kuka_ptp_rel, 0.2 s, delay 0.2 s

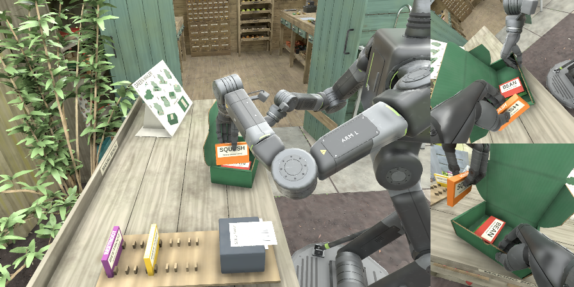R joints 23 30 -44 115 29 -64 51, 410 -34 919, -7 42 -90, 98 19 1, 0, tips 16 39 124, 22 52 126, 4 50 125, -12 47 121, -28 49 109. L joints 58 31 -48 95 72 -94 -23, 463 128 1033, -7 24 -97, -28 93 25, 9, tips 16 -32 124, 21 -57 125, 4 -56 126, -12 -54 122, -27 -54 109. Torso joints 393. Base. Camera 264 904 1519, 28 -81 -51, -96 -29 -5

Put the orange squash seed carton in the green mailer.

R: SET_index({index_x 0.5, index_y -1.3, index_z -1.4})
L: PTP_REL {A1 1.31, A2 -5.90, A3 -4.92, A4 -5.83, A5 -3.03, A6 -0.08, A7 -3.69}
L: GRIP(0.0)
